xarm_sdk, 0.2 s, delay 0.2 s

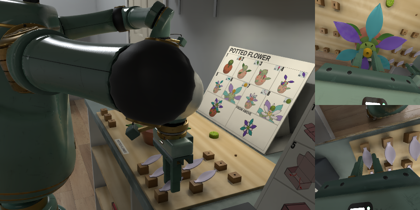R 339 -290 47, 1 0 -100, -1 100 0, 26. L 428 5 185, 2 3 -100, 1 -100 -3, 25. Base. Camera 97 -823 434, 34 88 -32, 93 -36 -1
right.set_servo_cartesian([338.7, -289.7, 47.3, -179.9, 0.5, -179.4])
right.set_gripper_position(203)
left.set_servo_cartesian([428.5, 5.2, 185.1, -178.5, -1.2, 0.6])
left.set_gripper_position(195)
base.move(0.0, 0.0, 0.0)

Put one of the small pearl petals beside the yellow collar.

right.set_servo_cartesian([338.7, -290.3, 47.3, -179.8, 0.5, -179.3])
right.set_gripper_position(131)
left.set_servo_cartesian([428.8, 5.0, 179.8, -178.5, -1.2, 0.6])
left.set_gripper_position(130)
